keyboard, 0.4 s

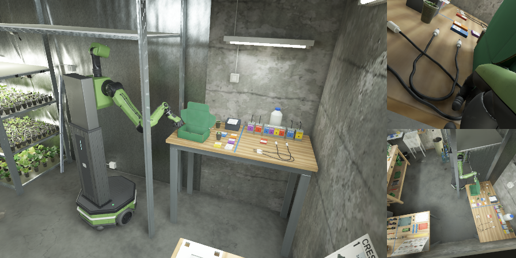R -103 809 1856, 15 99 6, 89 -10 -45, 10, tips 17 29 107, 18 65 108, 6 44 74, -10 41 66. Base. Camera 1688, 2 40 92, 100 -4 0

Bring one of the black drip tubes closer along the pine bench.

> f1
